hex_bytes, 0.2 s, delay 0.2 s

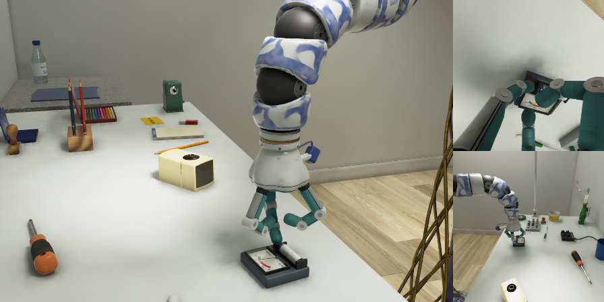R 79 361 673, 0 100 0, 29 0 -96, 10, tips 0 2 146, 16 9 108, -17 10 108. Camera 396, 0 31 95, 100 0 0

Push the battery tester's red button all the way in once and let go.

804806640800800800EBE8008077F3800800800800800800
